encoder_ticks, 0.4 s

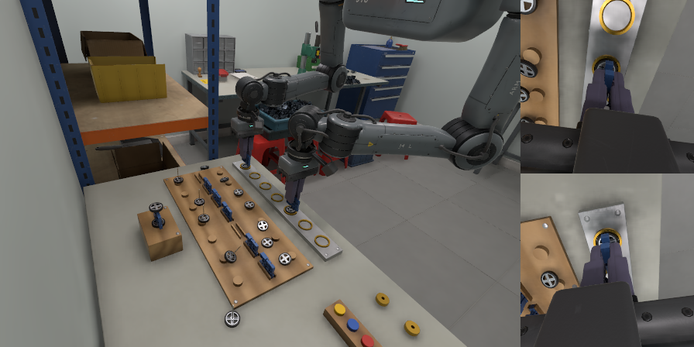R joints -24 4 -8 117 19 -92 81, 285 -234 55, -1 1 -100, -100 1 1, 8. L joints -10 3 -33 104 -27 -95 -31, 287 22 54, -1 -1 -100, -100 1 1, 8. Torso joints 568. Base. Camera 702 441 481, -49 -69 -53, -84 53 9
1771,2092,1960,3376,2259,996,2965,8,1940,2079,1674,3231,1742,964,1696,8,568,0,0,2048

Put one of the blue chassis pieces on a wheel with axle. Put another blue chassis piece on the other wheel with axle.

1771,2082,1965,3354,2258,1017,2957,23,1948,2088,1665,3210,1747,986,1707,18,568,0,0,2048
